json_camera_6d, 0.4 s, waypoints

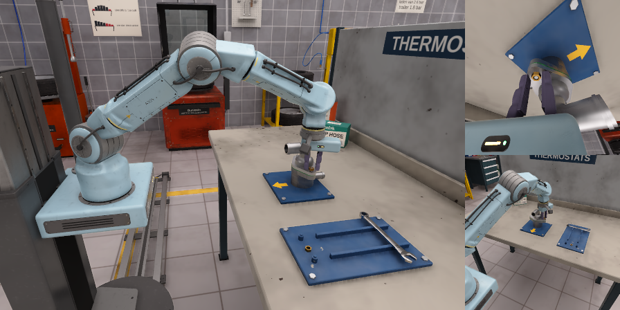R 227 30 807, 0 92 39, -98 -9 20, 20. Base. Camera 440, 0 -92 -39
{"arm": {"position": [0.227, 0.030, 0.807], "rotation": [-0.220, 0.385, -0.896, -0.975, -0.088, 0.202], "gripper": 0.020}, "base": [0.000, 0.000, 0.000]}

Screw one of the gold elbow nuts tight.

{"arm": {"position": [0.227, 0.033, 0.799], "rotation": [0.571, 0.331, -0.752, -0.821, 0.224, -0.525], "gripper": 0.020}, "base": [0.000, 0.000, 0.000]}
